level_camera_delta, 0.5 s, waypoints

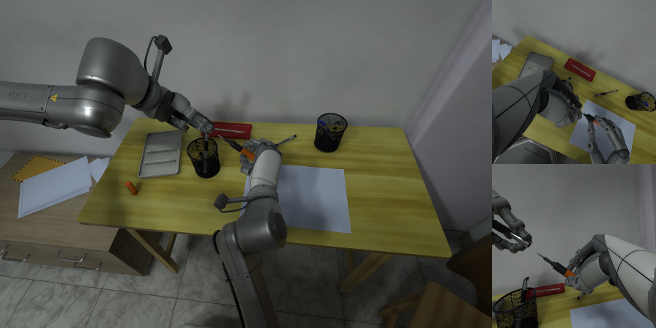R -23 470 418, -38 51 78, 54 -56 63, 9, tips 16 33 135, 25 59 135, 5 59 134, -12 69 132. L -114 389 429, 73 68 -8, 43 -54 -72, 3, tips 17 -40 134, 25 -57 135, 7 -61 135, -11 -47 60. Base. Camera 627, -4 78 62, 100 6 0

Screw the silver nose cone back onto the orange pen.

R500500500499499499491t508541480i495476488m501488493r500500500 L503506500500500500497t499484494i499506498m499510496r500500500 B500500500
